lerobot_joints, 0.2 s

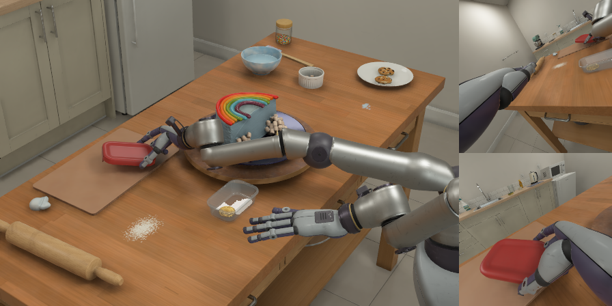R joints 8 70 31 -74 36 134, 860 -454 939, 78 10 -62, 10 -99 -4, 59, tips 16 -6 137, 28 107 138, 5 32 80, -11 28 71. L joints -25 16 139 -138 37 146, 481 33 999, 35 -14 -93, -93 4 -36, 34, tips 61 -114 82, 33 -159 106, 6 -171 110, -22 -160 106. Camera 651 1156 1985, -2 -84 -55, -100 2 0
{"right_j1.pos": 8.1, "right_j2.pos": 70.5, "right_j3.pos": 30.7, "right_j4.pos": -74.3, "right_j5.pos": 35.8, "right_j6.pos": 133.6, "right_grip.pos": 56, "right_thumb_x.pos": 16.4, "right_thumb_y.pos": -6.2, "right_thumb_z.pos": 137.0, "right_index_x.pos": 27.6, "right_index_y.pos": 106.5, "right_index_z.pos": 138.4, "right_middle_x.pos": 5.5, "right_middle_y.pos": 32.3, "right_middle_z.pos": 79.6, "right_ring_x.pos": -11.0, "right_ring_y.pos": 28.1, "right_ring_z.pos": 70.9, "left_j1.pos": -24.9, "left_j2.pos": 16.5, "left_j3.pos": 139.4, "left_j4.pos": -138.4, "left_j5.pos": 37.4, "left_j6.pos": 145.6, "left_grip.pos": 32, "left_thumb_x.pos": 61.0, "left_thumb_y.pos": -114.3, "left_thumb_z.pos": 81.5, "left_index_x.pos": 33.5, "left_index_y.pos": -158.7, "left_index_z.pos": 105.8, "left_middle_x.pos": 5.5, "left_middle_y.pos": -170.6, "left_middle_z.pos": 110.5, "left_ring_x.pos": -22.3, "left_ring_y.pos": -160.4, "left_ring_z.pos": 105.7}

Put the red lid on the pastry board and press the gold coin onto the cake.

{"right_j1.pos": 7.4, "right_j2.pos": 68.9, "right_j3.pos": 31.7, "right_j4.pos": -70.3, "right_j5.pos": 39.5, "right_j6.pos": 128.1, "right_grip.pos": 42, "right_thumb_x.pos": 17.6, "right_thumb_y.pos": 4.6, "right_thumb_z.pos": 139.0, "right_index_x.pos": 26.7, "right_index_y.pos": 96.9, "right_index_z.pos": 139.9, "right_middle_x.pos": 5.5, "right_middle_y.pos": 32.2, "right_middle_z.pos": 79.2, "right_ring_x.pos": -11.0, "right_ring_y.pos": 28.3, "right_ring_z.pos": 70.2, "left_j1.pos": -25.0, "left_j2.pos": 16.4, "left_j3.pos": 139.4, "left_j4.pos": -138.4, "left_j5.pos": 37.4, "left_j6.pos": 145.6, "left_grip.pos": 32, "left_thumb_x.pos": 60.5, "left_thumb_y.pos": -114.3, "left_thumb_z.pos": 81.6, "left_index_x.pos": 33.9, "left_index_y.pos": -158.5, "left_index_z.pos": 106.3, "left_middle_x.pos": 5.5, "left_middle_y.pos": -170.6, "left_middle_z.pos": 110.2, "left_ring_x.pos": -22.6, "left_ring_y.pos": -160.4, "left_ring_z.pos": 105.7}
